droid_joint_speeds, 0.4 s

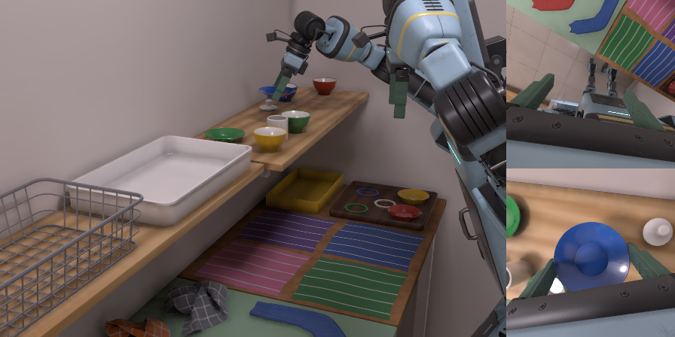R joints -39 133 89 78 -85 91 27, 601 -329 450, 43 5 -90, 9 -100 -1, 106. L joints 163 40 -85 101 -41 115 -106, 313 189 542, 0 0 -100, 0 -100 0, 110. Torso joints 447. Base. Camera 451 1475 842, 11 -94 -33, -99 -12 0

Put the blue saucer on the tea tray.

[0.21, -0.36, -0.01, 0.39, 0.05, 0.20, 0.19, 0.08, 0.00, 0.00, 0.00, 0.00, 0.00, 0.00, 0.00, 0.00, -0.001, 0.000, 0.000, 0.000]
